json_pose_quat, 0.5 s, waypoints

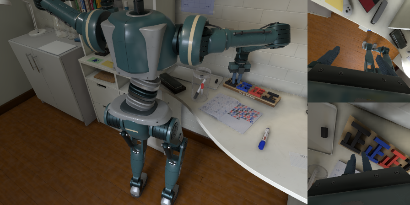R 436 -398 66, 0 -1 -100, 35 -94 1, 19. L 313 337 355, 0 0 -100, 0 -100 0, 110. Base. Camera -684 -364 756, 71 33 -63, 38 -92 -5
{"right": {"position": [0.436, -0.398, 0.066], "rotation": [0.003, 0.984, 0.180, -0.002], "gripper": 0.019}, "left": {"position": [0.313, 0.337, 0.355], "rotation": [0.000, -1.000, 0.000, 0.000], "gripper": 0.110}, "base": [0.000, 0.000, 0.000]}

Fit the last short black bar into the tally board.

{"right": {"position": [0.483, -0.284, 0.049], "rotation": [0.002, 0.996, -0.093, 0.001]}}
